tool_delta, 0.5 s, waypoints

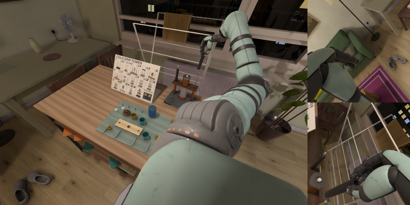R 277 308 672, -4 100 4, -31 -6 95, 9, tips 13 28 104, 20 50 105, 6 49 105. L -562 170 -151, 0 100 0, 89 0 -45, 81, tips 13 10 103, 18 -89 104, 3 -90 105. Base. Head -63 46. Camera 698, 0 72 69, 100 0 0

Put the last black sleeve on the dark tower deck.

R490499510500499501491t500510497i499495498m499495498 L500499500499500500500 B500500500 E501500
